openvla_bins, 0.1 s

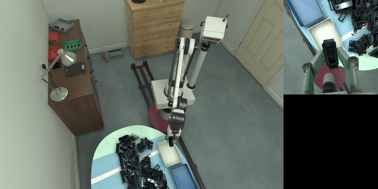R 204 324 1190, -3 72 69, -100 -1 -4, 30. Base. Camera 2151, 0 -59 -81

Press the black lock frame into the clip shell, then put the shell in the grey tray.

128 128 128 128 128 128 0 114 125 122
